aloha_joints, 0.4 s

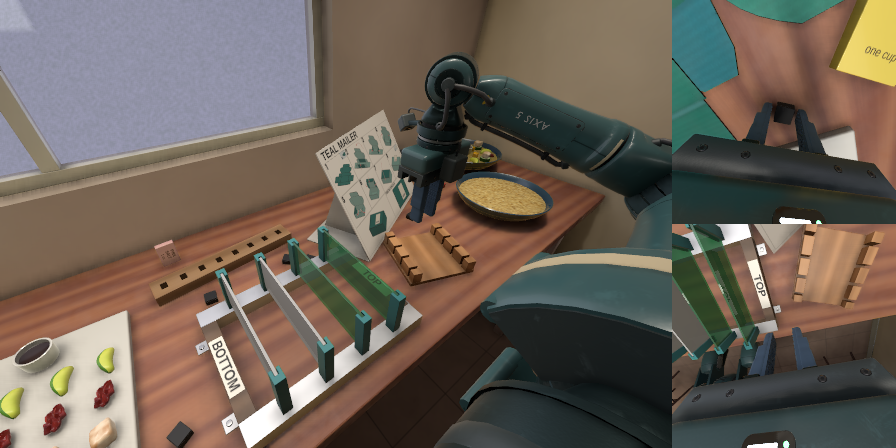R joints 81 88 -61 115 -81 108 28, 337 -421 217, -1 1 -100, -1 -100 -1, 24. L joints 83 44 -97 57 -88 77 -115, 573 386 16, 0 0 -100, 79 -62 0, 34. Torso joints 398. Base. Camera 99 -52 491, 65 -48 -59, -60 -80 0
[1.445, 0.772, -1.697, 0.997, -1.533, 1.343, -2.008, 0.31, 1.416, 1.540, -1.066, 2.003, -1.410, 1.893, 0.495, 0.22, 0.398, 0.000, 0.000, 0.000]

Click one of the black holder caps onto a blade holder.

[1.443, 0.771, -1.697, 0.994, -1.533, 1.342, -2.010, 0.00, 1.416, 1.540, -1.066, 2.003, -1.410, 1.893, 0.496, 0.22, 0.398, 0.000, 0.000, 0.000]
